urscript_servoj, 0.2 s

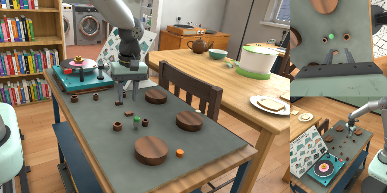R joints 15 18 11 117 -5 45 -76, 473 -40 918, 0 0 -100, -97 25 0, 37. Torso joints 469. Base. Camera 155 -609 1249, 51 74 -44, 85 -53 8
servoj([0.2634, 0.3184, 0.1992, 2.0453, -0.0895, 0.7820, -1.3320])
rq_move(170)
set_torso([0.469])
set_base([0.000, 0.000, 0.0000])

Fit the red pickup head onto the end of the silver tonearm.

servoj([0.1312, 0.2418, 0.1859, 2.0866, -0.0643, 0.8151, -0.9750])
rq_move(177)
set_base([0.000, 0.000, -0.0001])
